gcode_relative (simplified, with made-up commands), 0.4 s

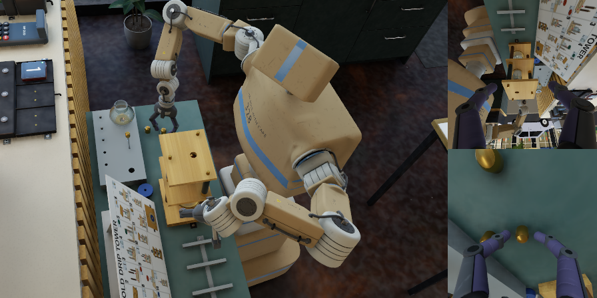R 312 -321 -15, 10 14 -98, -80 59 0, 40, tips 0 -29 146, 0 28 146. L 368 233 397, -5 -50 -86, 99 -10 0, 90, tips 0 54 146, 0 -53 147. Base. Camera 614 665 1436, -29 -47 -83, -93 35 13

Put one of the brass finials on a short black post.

T1 G91 G1 X0.2 Y0.5 Z-0.4 A0.0 B0.0 C0.0 S32.0
T1 M100 (thumb) 0.0 4.6 -0.1
T1 M100 (index) 0.0 -3.8 0.1
T2 G91 G1 X0.0 Y0.0 Z0.0 A0.0 B0.0 C0.0 S90.5
